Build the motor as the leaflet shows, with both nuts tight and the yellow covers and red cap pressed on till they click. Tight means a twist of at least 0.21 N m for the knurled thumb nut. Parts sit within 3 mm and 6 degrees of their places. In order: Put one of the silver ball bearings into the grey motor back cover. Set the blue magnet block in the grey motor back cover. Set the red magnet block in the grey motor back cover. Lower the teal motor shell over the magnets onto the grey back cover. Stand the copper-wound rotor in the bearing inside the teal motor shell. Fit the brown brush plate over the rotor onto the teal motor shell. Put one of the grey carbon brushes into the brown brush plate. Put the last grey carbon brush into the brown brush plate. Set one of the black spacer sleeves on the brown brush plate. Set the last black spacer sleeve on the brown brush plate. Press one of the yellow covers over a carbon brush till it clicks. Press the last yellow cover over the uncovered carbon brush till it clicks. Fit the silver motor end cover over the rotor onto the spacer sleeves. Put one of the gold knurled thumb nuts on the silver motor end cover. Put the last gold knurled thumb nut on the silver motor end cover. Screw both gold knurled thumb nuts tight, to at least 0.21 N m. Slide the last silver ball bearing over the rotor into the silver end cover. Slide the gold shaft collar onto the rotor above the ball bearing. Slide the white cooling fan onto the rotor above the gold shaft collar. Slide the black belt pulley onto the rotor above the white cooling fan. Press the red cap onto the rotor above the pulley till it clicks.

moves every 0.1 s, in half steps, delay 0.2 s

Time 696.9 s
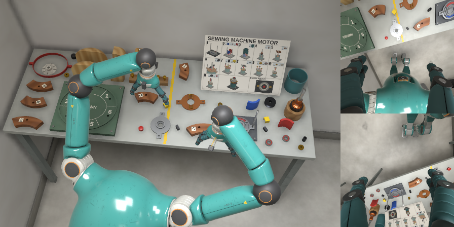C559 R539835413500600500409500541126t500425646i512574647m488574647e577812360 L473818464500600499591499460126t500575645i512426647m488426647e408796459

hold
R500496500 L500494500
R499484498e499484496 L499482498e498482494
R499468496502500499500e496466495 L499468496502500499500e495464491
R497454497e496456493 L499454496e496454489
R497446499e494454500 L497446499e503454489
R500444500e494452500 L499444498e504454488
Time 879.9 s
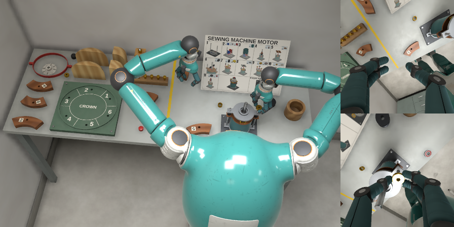C559 R595868481500600500561500421020t500482645i512519646m488518646e667806460 L513842500500600500578500437037t500527645i512473647m488474647e448797468

R500510500
R500512500
R500512500
R500510500
R500510500
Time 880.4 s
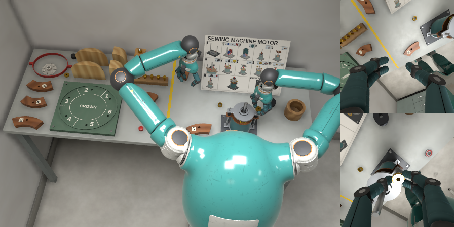C559 R595871481500600499560499420020t500482645i512519646m488518646e667808460 L513842500500600500578500437037t500527645i512473647m488474647e448797468

R500510500
R500512500
R500512500
R500508500
hold
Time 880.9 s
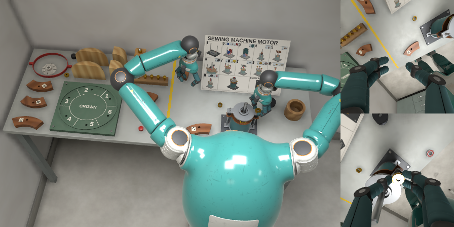C559 R595874481500600499560499420020t500482645i512518646m488518646e667810461 L513842500500600500578500437037t500527645i512473647m488474647e448797468

hold
R502500500500548500500 L483508508500490500500
R504496500500594500500e504486496 L462516518500480500500
R504496500502612500500 L439526528500468500500
R504496500502614500500 L423532536502456500500
R504496498500614500500 L413534539502446502500
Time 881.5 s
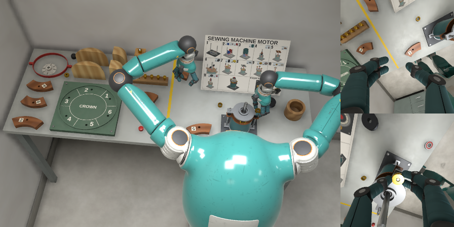C559 R596874481499600499520499402020t500482645i512518646m488518646e667808460 L507844503500600500584500445037t500527645i512473647m488474647e444799465

R502498498500614500500e500488498 L412536541500442502500
R502498498500616500500 L414538541500440500500
R502498498500606500500t500506498i500494499m500496499 L415538539502440500500e481502476
R502498498498566500500t500502500i500498500m500499500 L415536539502438500500e486502481
Rt500499500i500501500m500501500 L415534539502438500500
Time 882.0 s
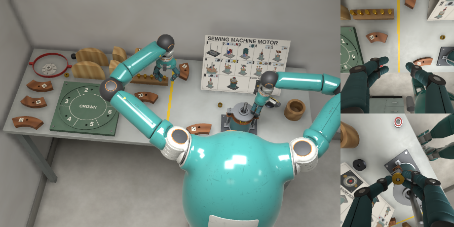C559 R596874481500600500424500435020t500482646i512518646m488518646e667806460 L484854514499600500600501495037t500527645i512473647m488474647e436802457

Rt500498500i500502500m500502500 L415538539500438500500
Rt500497500i500504500m500503500 L416536541500438502500
Rt500496500i500504500m500504500 L414538541500440502500
R500496500i500502500 L414536541502444500500
R500484500t500497500i500501500 L417534539502450500500
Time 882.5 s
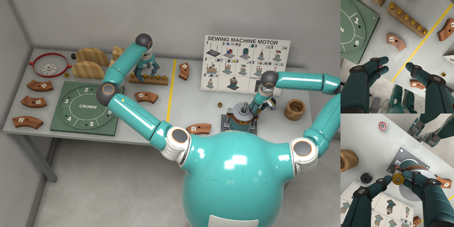C559 R596874480500600500413500451026t500479646i512521646m488521647e667806459 L460864525499600499586501552037t500527645i512473647m488474647e434806456

R502468502t500497500i500503500m500502500 L427530534502460502500
R510454503t500496500i500504500m500503500 L448522523500472502500
R523444506 L467514515500484502500
R541438510 L485506508502492502500
R558436514e536468454 L496502502502498500500
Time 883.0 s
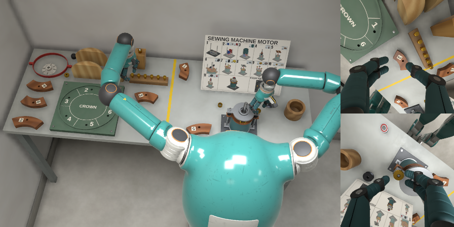C559 R597867481500600500413500451034t500474646i512524647m488525647e668803458 L442872533499600500561501579037t500527645i512473647m488474647e436810459

R568436515
R570440517
R566448515
R558454514
R543466512
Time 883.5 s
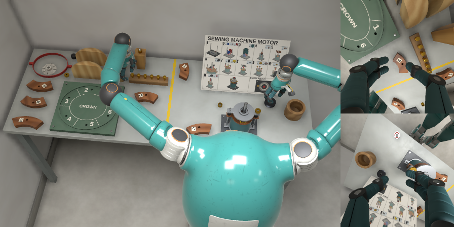C559 R613850484500600500413499451037t500472646i512526647m488526647e677796446 L440873534499600500559500581037t500527645i512473647m488474647e436810460

R529478507
R514490503
R504496502
hold
hold
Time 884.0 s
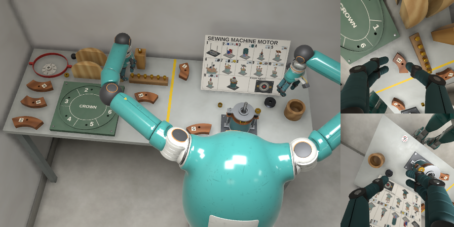C559 R623842487500600500413500451037t500472646i512526647m488526647e681794440 L440873534499600500559500581037t500527645i512473647m488474647e436810460

hold
B500502500
B501505500
B502509500
B503512500
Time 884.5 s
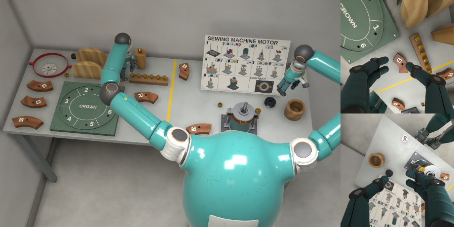C559 R623842487500600500413500451037t500472646i512526647m488526647e680794441 L439872534499600501559500581037t500527645i512473647m488474647e435810460

B504516501
B505519501
B506522501
B506525500
B507527501
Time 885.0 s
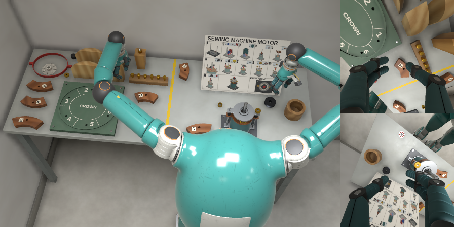C559 R615842490500600500413500450037t500472646i512526647m488526647e673794443 L431872536499600500559500581037t500527645i512473647m488474647e429810462

B508530501
B508532501
B508534501
B509536501
B509537501
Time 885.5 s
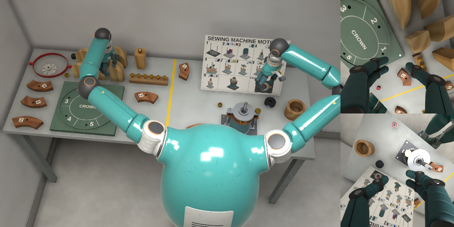C559 R597842497500600500413500450037t500472646i512526647m488526647e654794451 L413873543499600500558500581037t500527645i512473647m488474647e410810468

B509537501
B510538501
B510538501
B510538501
B509538501
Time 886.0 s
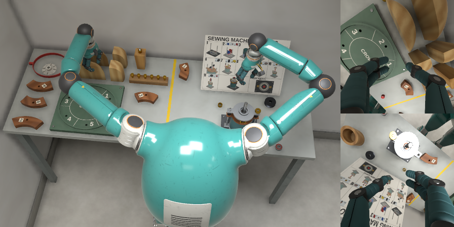C559 R578842503500600500413500450037t500472646i512526647m488526647e638794457 L395872549499600500558500581037t500527645i512473647m488474647e393810474

B509538501
B509537501
B509535501
B508533501
B508531501
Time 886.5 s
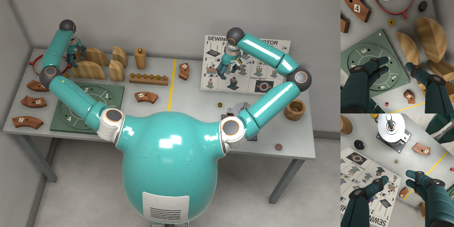C559 R556842511500600500414500449037t500472646i512526647m488526647e614794466 L372873556499600500558500582037t500527645i512473647m488474647e369810482

B508529501
B507526501
B506523500
B505521500
B504518501
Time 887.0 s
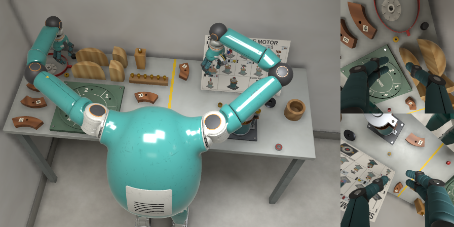C559 R541842517500600500414500449037t500472646i512526647m488526647e599794472 L357873561499600500557500582037t500527645i512473647m488474647e354810487

B503514501
B503511500
B502508500
hold
hold
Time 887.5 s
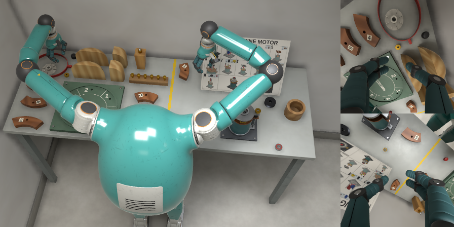C559 R533842519500600500414500449037t500472646i512526647m488526647e592794474 L350873563499600500557500582037t500527645i512473647m488474647e347810489

hold
hold
hold
hold
hold
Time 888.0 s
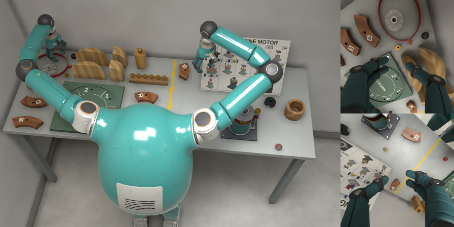C559 R534842519500600500414500449037t500472646i512526647m488526647e592794474 L350872563499600500557500582037t500527645i512473647m488474647e347810489

hold
L498520504500514500500
L497542508500528500500
L497562508500536500500
L499568506500536500500
L500556502500524500500
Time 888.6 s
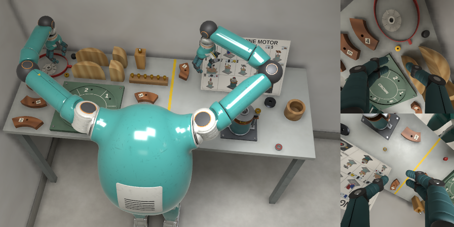C559 R533842519500600500414500449037t500472646i512526647m488526647e592794474 L349879564499600500568500573037t500527645i512473647m488474647e347814490

L500536500
L500518500
hold
hold
hold
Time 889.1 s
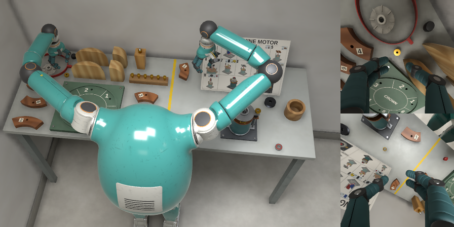C559 R533842519500600500414500449037t500472646i512526647m488526647e592794474 L349889565499600500578500563037t500527645i512473647m488474647e348818492

hold
L500514500
L500530502
L500542500
L500544500
L500546500
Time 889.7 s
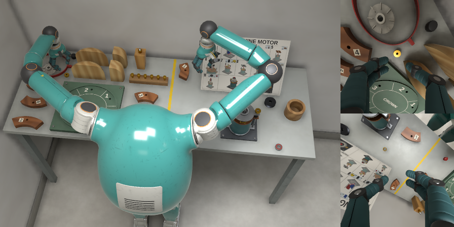C559 R533842519500600500414500449037t500472646i512526647m488526647e592794474 L349895565499600500578500563037t500527645i512473647m488474647e348820492

L500546500
L500542500
L500532500
L500518500
L500506500
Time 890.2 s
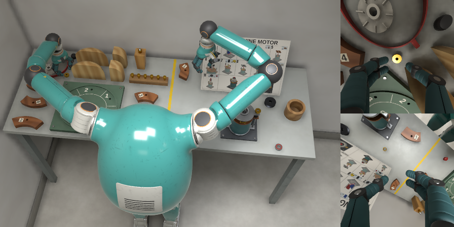C559 R533842519500600500414500449037t500472646i512526647m488526647e592794474 L349906565499600500578500563037t500527645i512473647m488474647e350825494

hold
L500500500
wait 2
L502516500
L502530500
L500536500
L498532500
